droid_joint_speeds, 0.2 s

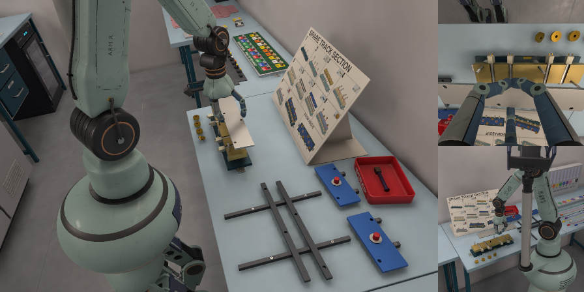R joints -33 10 132 -6 33 -22, 283 186 127, 0 -1 -100, 50 87 -1, 35, tips 0 -6 145, 5 3 146, -57 32 148. Torso joints 308. Base. Camera 179 -620 677, 7 77 -63, 97 -20 -13

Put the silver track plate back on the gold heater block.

[-0.41, 0.13, -0.15, -0.05, 0.04, 0.45, 0.86, 0.000, 0.000, 0.000, 0.000, 0.000, 0.000, 0.000, 0.000, 0.000, 0.000, 0.000, 0.000, 0.00]
